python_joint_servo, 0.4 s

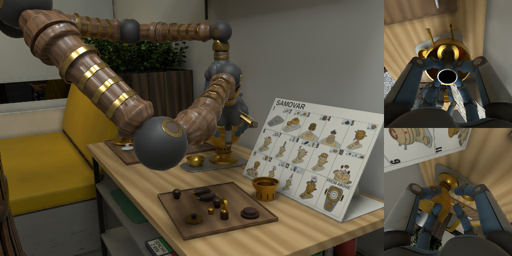R joints 58 47 -83 109 62 -69 -109, 709 -103 151, 33 56 -76, -86 50 -1, 49, tips 0 -35 179, 35 0 179, 0 34 179, -34 -2 179. L joints 20 85 -92 79 85 -87 -87, 767 19 224, 0 -1 -100, 83 56 0, 41, tips 0 29 177, 30 1 178, 1 -32 178, -30 1 178. Torso joints 393. Base. Camera 38 -1150 451, 44 87 -22, 89 -46 -4
right.servo_j([1.020, 0.820, -1.451, 1.908, 1.077, -1.210, -1.897])
right.gripper.move(0.049)
right.move_thumb(0.000, -0.035, 0.179)
right.move_index(0.035, 0.000, 0.179)
right.move_middle(0.000, 0.034, 0.179)
right.move_ring(-0.034, -0.002, 0.179)
left.servo_j([0.350, 1.486, -1.597, 1.381, 1.492, -1.522, -1.510])
left.gripper.move(0.041)
left.move_thumb(0.000, 0.029, 0.177)
left.move_index(0.030, 0.001, 0.178)
left.move_middle(0.001, -0.032, 0.178)
left.move_ring(-0.030, 0.001, 0.178)
torso.move(0.393)
base.move(0.000, 0.000, 0.000)

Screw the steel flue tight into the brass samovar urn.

right.servo_j([1.019, 0.820, -1.451, 1.907, 1.076, -1.210, -1.895])
right.gripper.move(0.050)
right.move_index(0.034, 0.000, 0.179)
right.move_middle(0.000, 0.035, 0.179)
right.move_ring(-0.037, -0.002, 0.180)
left.servo_j([0.348, 1.484, -1.598, 1.380, 1.489, -1.523, -1.514])
left.gripper.move(0.026)
left.move_thumb(0.000, 0.022, 0.174)
left.move_index(0.019, 0.002, 0.172)
left.move_middle(0.002, -0.019, 0.172)
left.move_ring(-0.019, -0.001, 0.173)
